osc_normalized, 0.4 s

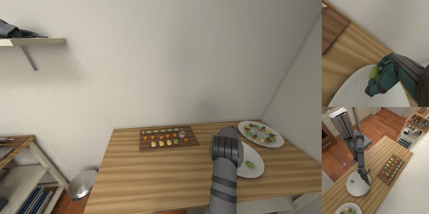R 556 -309 50, -1 0 -100, 91 -42 -1, 23, tips 13 15 91, 14 63 91, 5 37 61. Base. Camera 29 150 689, 85 -8 -52, -9 -100 0

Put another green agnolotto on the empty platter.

[-0.058, -0.567, -0.118, -0.006, -0.008, -0.064, 0.45, 0.000, 0.000, 0.000, 0.000, 0.000, 0.000, 0.000, 0.000, 0.000, 0.000, 0.000, 0.000]
